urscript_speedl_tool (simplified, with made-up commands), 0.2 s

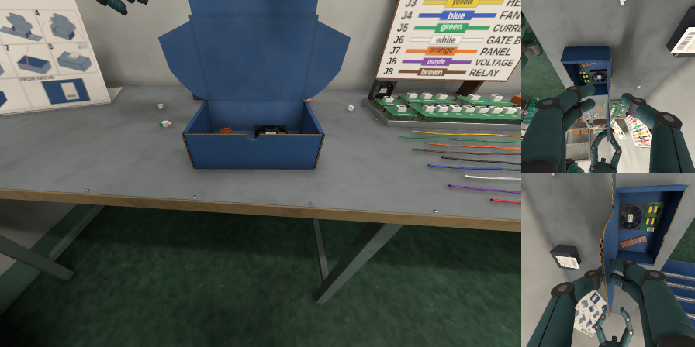R 26 -53 388, -33 91 23, 0 25 -97, 0, tips 0 -7 144, 12 9 146, -12 8 145. L -205 -27 385, 57 82 10, 2 -13 99, 37, tips 0 27 145, 12 -26 146, -12 -26 146. Base. Head 0 42. Camera 1023, 0 67 74, 100 0 0

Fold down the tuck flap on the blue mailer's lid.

right: speedl(in_tool([0.000, 0.000, 0.000, 0.00, 0.00, 0.00]), a=5)
right: rq_move(255)
right: set_thumb([0.000, 0.005, 0.001])
right: set_index([0.000, -0.008, -0.002])
right: set_middle([0.000, -0.005, -0.002])
left: speedl(in_tool([0.000, 0.000, 0.000, 0.00, 0.00, 0.00]), a=5)
left: rq_move(181)
left: set_thumb([0.000, 0.000, 0.000])
left: set_index([0.000, 0.000, 0.000])
left: set_middle([0.000, 0.000, 0.000])
set_base([0.000, 0.000, 0.00])
set_head([0.00, 0.00])
